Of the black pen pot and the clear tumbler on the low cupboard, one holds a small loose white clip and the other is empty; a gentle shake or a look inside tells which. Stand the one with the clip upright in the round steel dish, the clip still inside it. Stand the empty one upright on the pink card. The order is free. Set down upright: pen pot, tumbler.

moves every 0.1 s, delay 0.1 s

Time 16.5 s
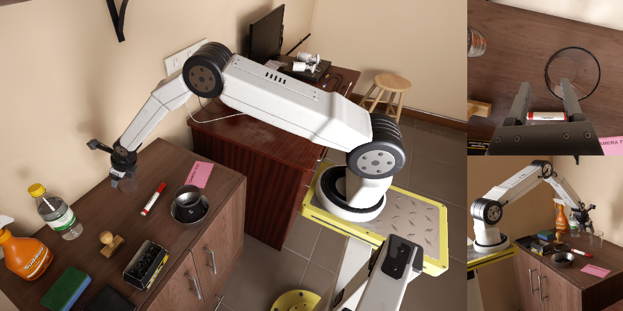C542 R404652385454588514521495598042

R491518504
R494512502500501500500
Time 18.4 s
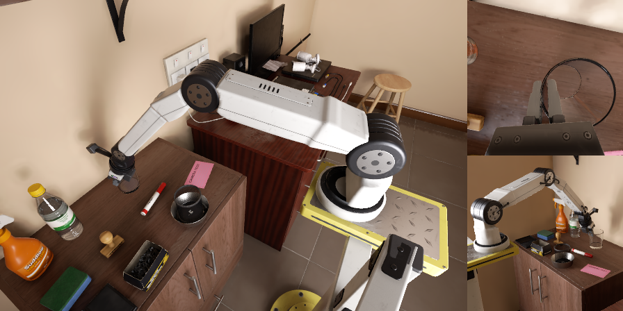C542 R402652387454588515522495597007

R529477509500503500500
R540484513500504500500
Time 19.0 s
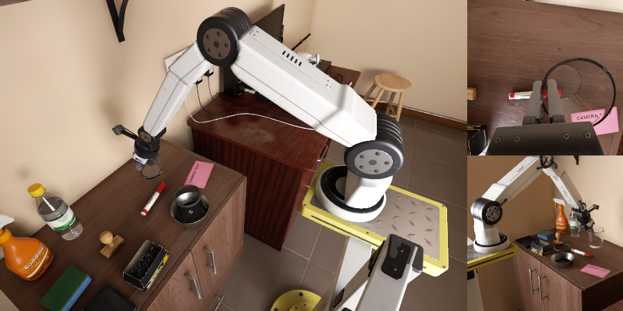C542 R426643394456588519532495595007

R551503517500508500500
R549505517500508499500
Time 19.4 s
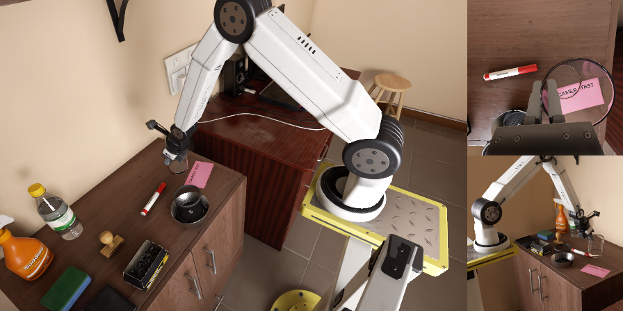C542 R448645401459588524542495590007

R530509510500505500500
R519510506501504500500
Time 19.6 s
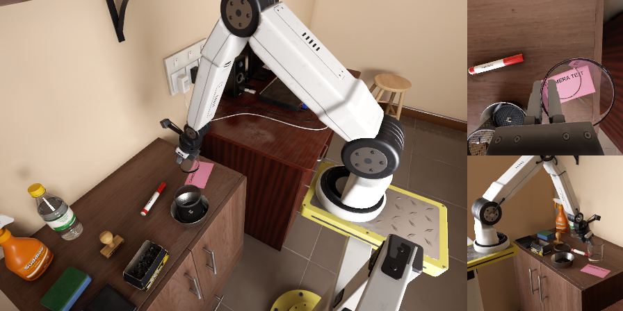C542 R454646403459588526546495589007

R510510503
R504506501
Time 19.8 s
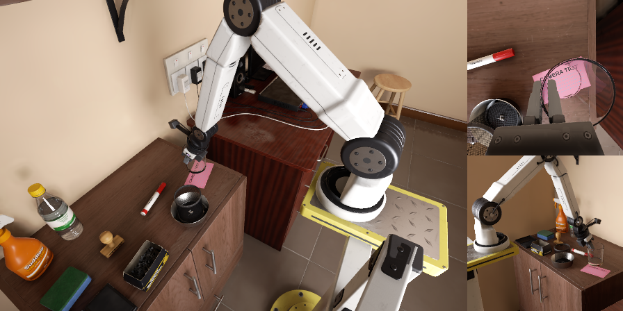C542 R458648405460587527548495587007

hold
hold
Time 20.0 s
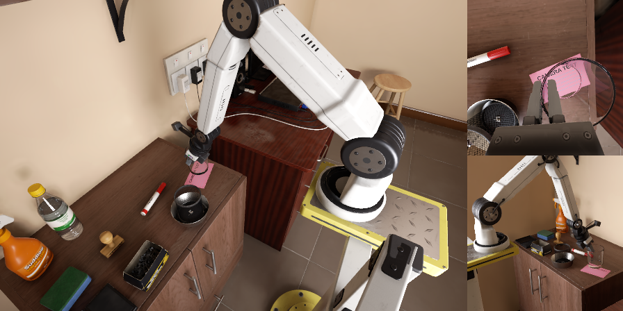C542 R459650405460587528549495587007

R500503500
R500507500
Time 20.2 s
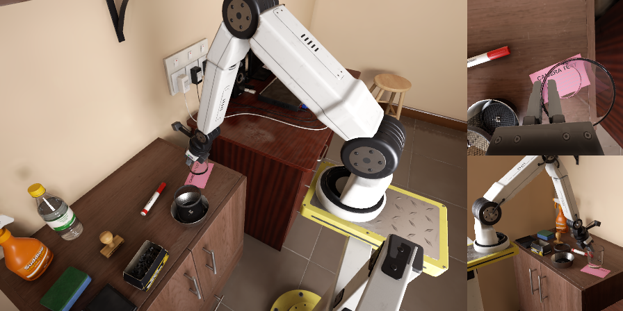C542 R459650405460587528549495587007

R500510500
R500511500
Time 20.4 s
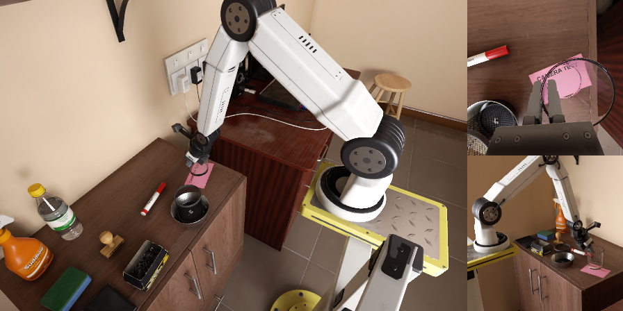C542 R459652405460587528549495587007

R500511500
R500509500
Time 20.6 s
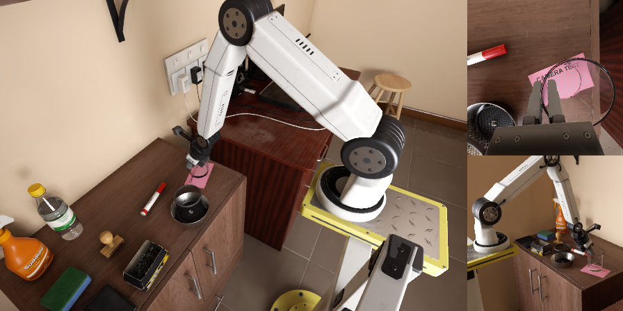C542 R459655405460587528549495587007

R500506500
R501503500
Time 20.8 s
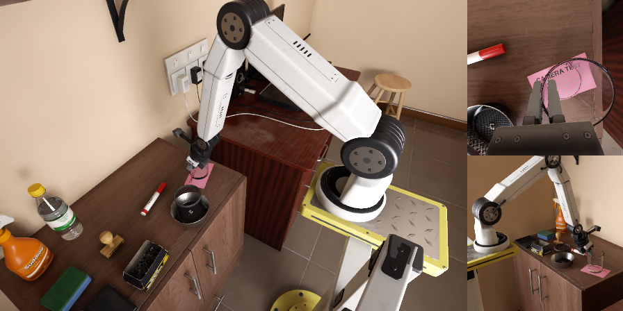C542 R459657405460587528549495587007

hold
hold
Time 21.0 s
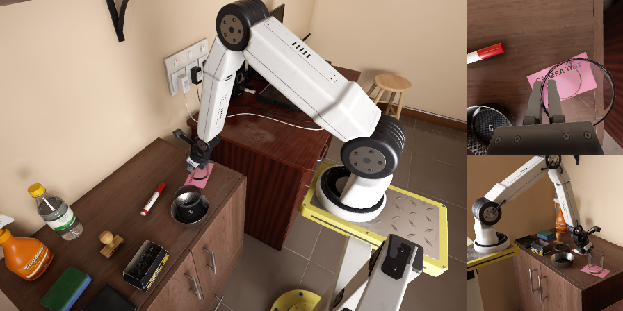C542 R459657405460587528549495587007

R500500500
hold
R500500500500500500535
hold
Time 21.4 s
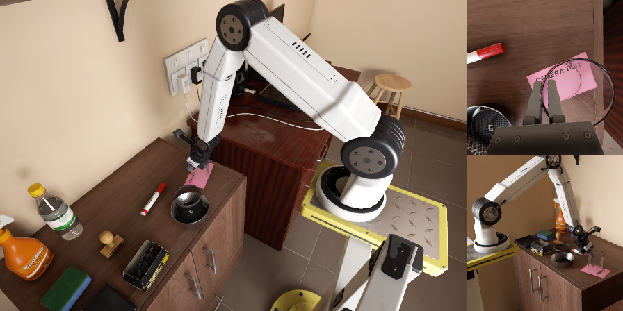C542 R459657405460587528549495587009

hold
hold
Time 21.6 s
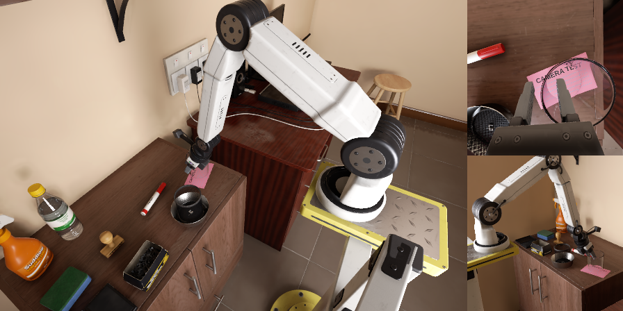C542 R459657405460587528549495587042

hold
R501495499
R502488498
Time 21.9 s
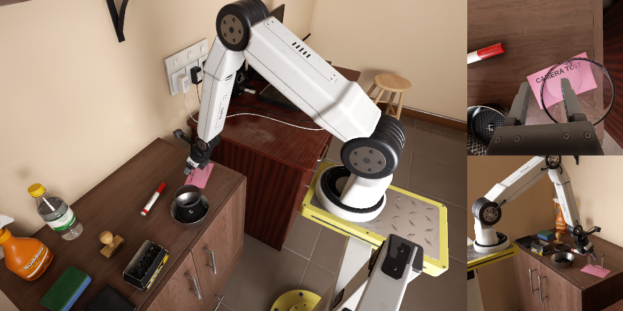C542 R459657405460587528549495587042

R504480497
R506473496
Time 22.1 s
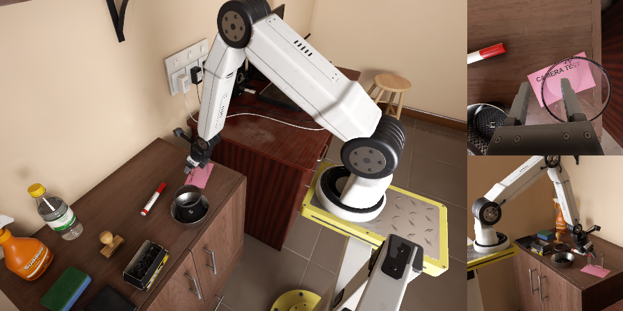C542 R460654404460587528549495587042

R508465495501500501500
R510460493502500502500
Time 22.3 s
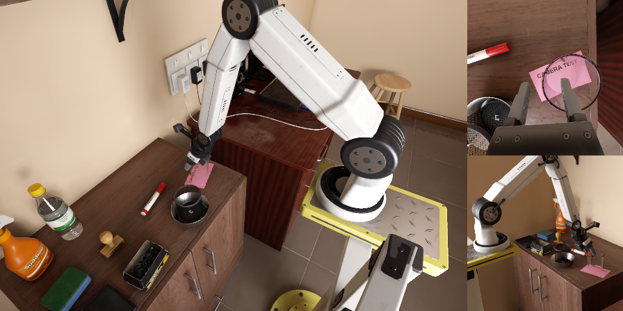C542 R461647403460587528549495587042

R512459492502500503500
R512462492502500504500
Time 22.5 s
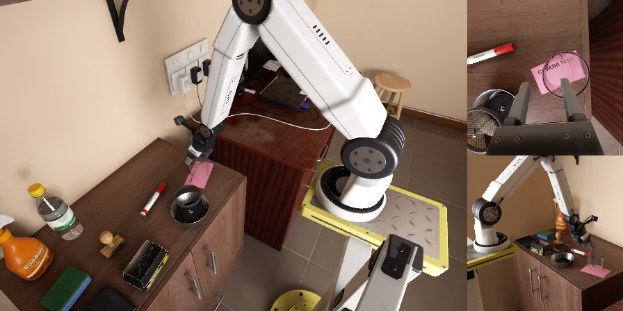C542 R464638402458586529549494587042

R511469492502500503500
R509476493502500502500
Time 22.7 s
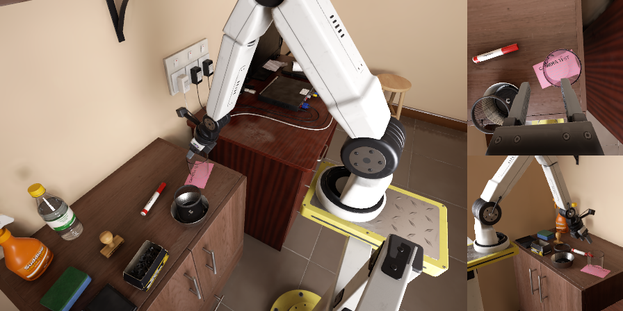C542 R466630400456584531549494587042

R507483495
R505488497
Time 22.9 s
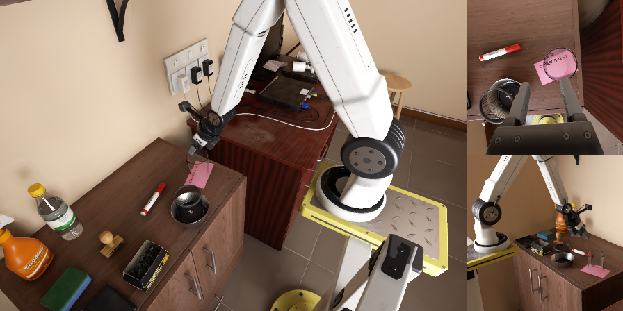C542 R468626399455583532549494587042

hold
R501499499
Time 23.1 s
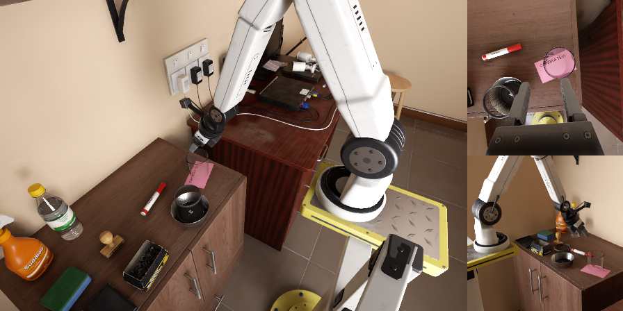C542 R469623398455583532549494587042

R500500500500500501500
hold
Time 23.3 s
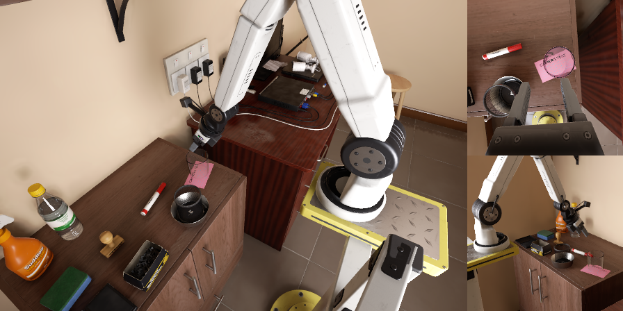C542 R469623398455583532549494587042

hold
hold
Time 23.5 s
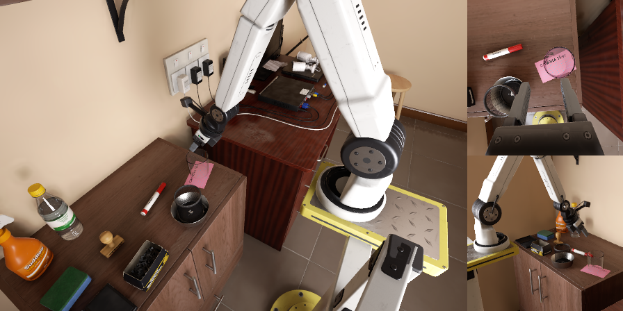C542 R469623398454583532549494587042

hold
hold
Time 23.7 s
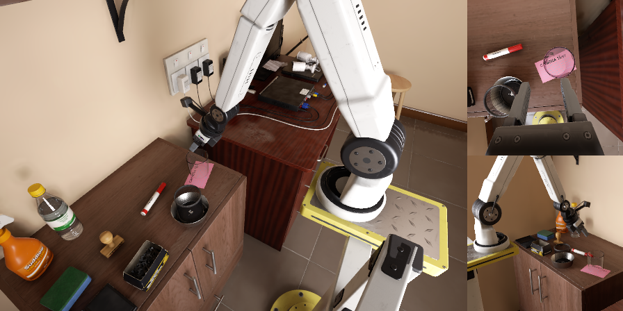C542 R469623398454583532549494587042

hold
hold
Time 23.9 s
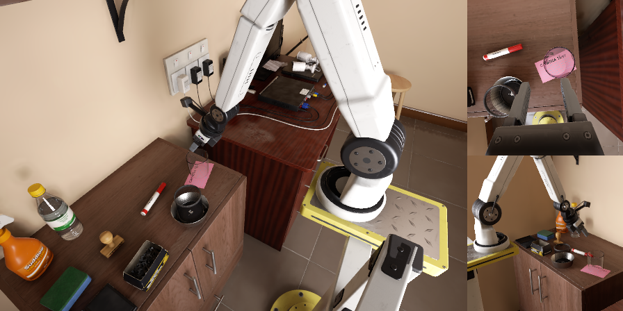C542 R469623398454583532549494587042

hold
hold
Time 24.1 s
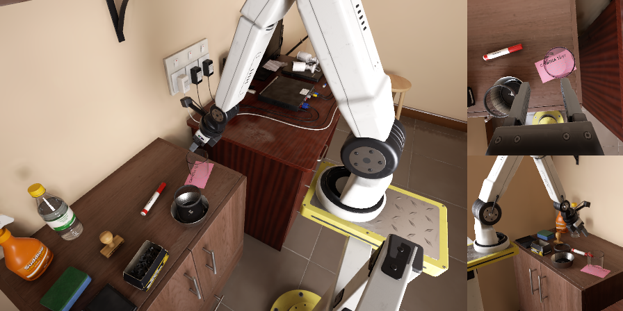C542 R469623398454583532549494587042

hold
hold
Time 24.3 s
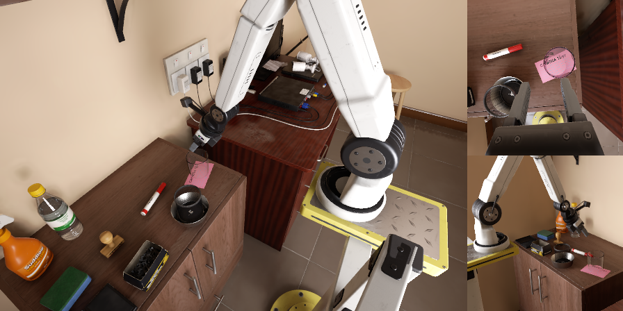C542 R469623398454583532549494587042

done
